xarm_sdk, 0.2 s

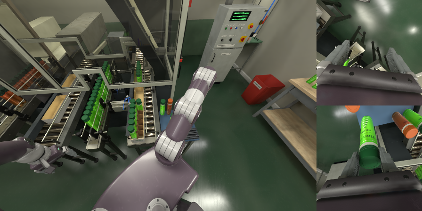R 221 -737 392, 23 -19 -95, 65 76 0, 51. L 411 212 442, 0 0 -100, 0 100 0, 94. Base. Head -45 52. Camera -6 -57 1043, 44 -43 -79, -71 -71 0
right.set_servo_cartesian([220.8, -737.0, 392.3, -180.0, 17.5, 139.7])
right.set_gripper_position(459)
left.set_servo_cartesian([410.7, 212.2, 441.8, 179.9, -0.1, 180.0])
left.set_gripper_position(850)
base.move(0.0, 0.0, 0.0)
head.move(-45.0, 52.0)

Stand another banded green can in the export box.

right.set_servo_cartesian([255.8, -696.2, 401.2, -180.3, 17.6, 146.4])
right.set_gripper_position(368)
left.set_servo_cartesian([411.2, 212.9, 441.5, 180.0, -0.1, 180.0])
base.move(0.1, 0.0, 0.0)
